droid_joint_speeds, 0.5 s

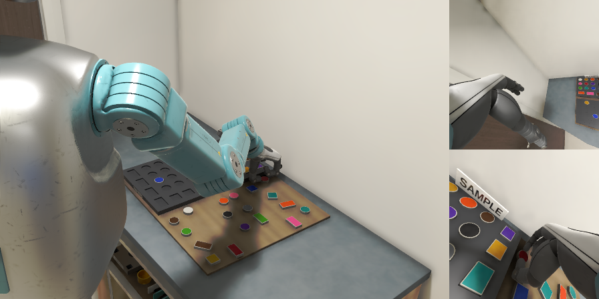R joints 33 23 -13 56 -6 -63 61, 550 -453 10, 0 0 -100, 58 -82 0, 11, tips 18 28 107, 18 64 108, 6 44 70. L joints 117 1 -59 70 66 -113 60, 473 -8 598, 0 0 -100, -100 0 0, 96, tips 15 12 123, 21 -106 124, 4 -106 125. Torso joints 436. Base. Camera -668 -440 830, 86 7 -51, 10 -99 3

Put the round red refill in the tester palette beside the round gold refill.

[-0.09, -0.05, -0.09, 0.50, -0.03, -0.39, 0.01, 1.00, 0.000, 0.000, 0.000, 0.000, 0.000, 0.000, 0.000, 0.000, -0.007, -0.01, 0.00, 0.00, 0.01, 0.00, 0.00, 0.00, 0.00, 0.000, 0.000, 0.000, 0.000, 0.000, 0.000, 0.000, 0.000, 0.000, 0.002, 0.000, 0.000, 0.000]
